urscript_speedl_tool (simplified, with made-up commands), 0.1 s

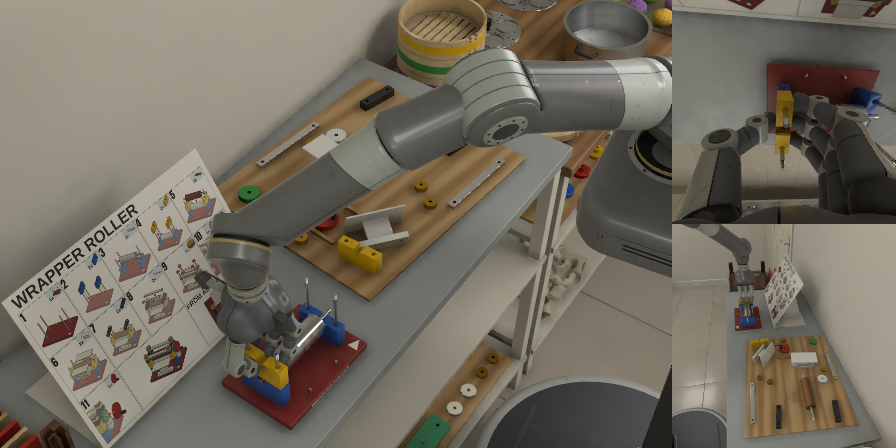R -141 1295 974, 2 100 4, 59 -4 80, 14, tips 0 -20 175, 30 17 178, 0 17 178, -30 17 178. Base. Camera 1397, -1 71 70, 100 2 0

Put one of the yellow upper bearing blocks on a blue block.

speedl(in_tool([0.001, -0.002, 0.008, 0.00, 0.00, 0.00]), a=5)
rq_move(255)
set_thumb([0.000, 0.000, 0.000])
set_index([0.000, 0.000, 0.000])
set_middle([0.000, 0.000, 0.000])
set_ring([0.000, 0.000, 0.000])
set_base([0.000, 0.000, 0.00])
